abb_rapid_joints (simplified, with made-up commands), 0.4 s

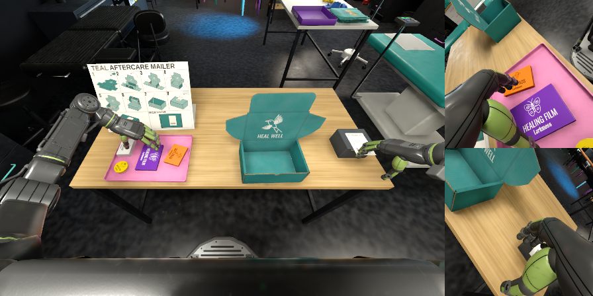R joints 34 102 -61 99 126 -31 -47, 373 -501 943, 0 0 -100, 91 42 0, 76, tips 15 1 124, 21 92 125, 4 92 126, -12 93 122, -27 93 108. L joints 42 43 -28 67 87 -94 -85, 489 323 886, 0 0 -100, 3 100 0, 96, tips 15 14 122, 21 -108 123, 4 -108 125, -13 -108 121, -28 -106 101. Torso joints 472. Base. Head 0 54. Camera 96 -1 1430, 58 0 -81, 0 -100 0
T_ROB_R: MoveAbsJ [34.0,101.6,-61.2,99.4,125.7,-31.5,-47.3], v10, fine, tool0;
T_ROB_R: g_MoveTo 75.7;
T_ROB_R: Set_thumb [14.6,1.3,124.3];
T_ROB_R: Set_index [21.3,91.9,125.4];
T_ROB_R: Set_middle [4.2,92.1,125.6];
T_ROB_R: Set_ring [-12.3,93.1,121.9];
T_ROB_R: Set_little [-27.0,92.5,108.0];
T_ROB_L: MoveAbsJ [41.7,43.0,-28.3,67.0,87.4,-93.8,-85.5], v10, fine, tool0;
T_ROB_L: g_MoveTo 96.0;
T_ROB_L: Set_thumb [14.7,14.0,122.4];
T_ROB_L: Set_index [21.2,-107.5,123.5];
T_ROB_L: Set_middle [4.0,-108.1,124.6];
T_ROB_L: Set_ring [-12.8,-108.1,120.8];
T_ROB_L: Set_little [-27.9,-106.0,101.2];
Set_torso [471.8];
Set_base [0.0,0.0,0.0];
Set_head [0.0,54.3];

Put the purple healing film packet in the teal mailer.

T_ROB_R: MoveAbsJ [34.0,101.5,-61.2,99.3,125.6,-31.6,-47.2], v10, fine, tool0;
T_ROB_R: g_MoveTo 75.6;
T_ROB_R: Set_thumb [14.6,1.4,124.3];
T_ROB_R: Set_index [20.5,92.7,126.0];
T_ROB_R: Set_middle [4.2,92.3,125.6];
T_ROB_R: Set_ring [-12.3,93.2,121.9];
T_ROB_R: Set_little [-27.3,93.7,107.9];
T_ROB_L: MoveAbsJ [41.2,40.7,-29.2,62.5,85.6,-91.3,-88.7], v80, fine, tool0;
T_ROB_L: g_MoveTo 95.8;
T_ROB_L: Set_thumb [14.8,14.3,122.4];
T_ROB_L: Set_index [21.1,-107.0,123.7];
T_ROB_L: Set_middle [4.1,-108.3,124.5];
T_ROB_L: Set_ring [-12.8,-108.3,120.7];
T_ROB_L: Set_little [-28.6,-106.3,101.3];
Set_base [0.0,-0.2,0.0];
